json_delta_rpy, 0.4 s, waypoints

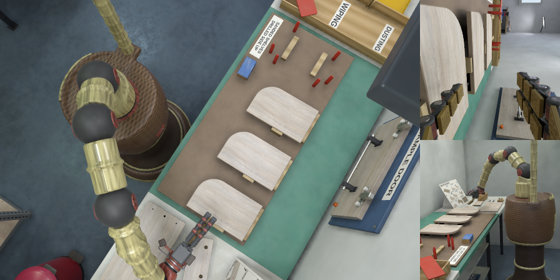R 558 -220 144, 18 97 -16, -4 17 99, 76. Base. Camera 534 -159 1417, -9 16 -98, 87 49 0

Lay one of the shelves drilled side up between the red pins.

{"arm": {"position": {"x": 0.4, "y": -31.4, "z": -57.1}, "rotation": {"roll": -4.4, "pitch": 4.7, "yaw": 6.5}}, "base": {"forward": 0.0, "left": 0.1, "turn_left": 0.0}}
